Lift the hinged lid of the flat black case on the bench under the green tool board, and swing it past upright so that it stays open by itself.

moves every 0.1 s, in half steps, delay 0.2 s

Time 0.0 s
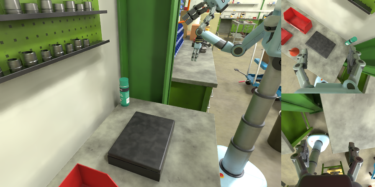C528 R616596592500600500547500588104e682565556 L545510419433574495479488597104e623481354

hold
R500504500 L502504500e498504500
R500514500e500514500 L502514500e500514500
R502528500e500528500 L500528500e500528500
R502540500e502540500 L500540500e496550501
R500550500e502546500 L500550500e490578501
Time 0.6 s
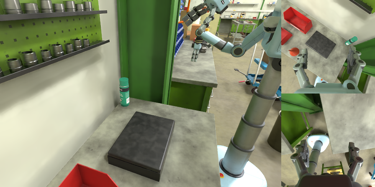C528 R616598592500600500547500588104e682566556 L545512419433574495479488597104e623482354

R500554500e502548498 L502554500e490582501
R500552498e502548498 L502552500e494568501
R502546500e500546500 L502546498e498550500
R502546500e500546500 L502544498e498550500
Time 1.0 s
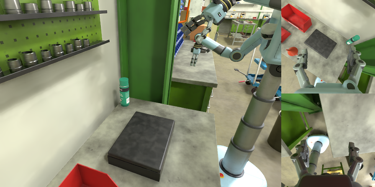C528 R616607592500600500547500588104e682575556 L545521419433575495479488597104e622496354

R502548500e500548500 L502546500e498552500
R500548500e500548500 L500548500e498554500
R500546500e500548500 L500548500e498550500
R500546500e500548500 L500548498e496556501
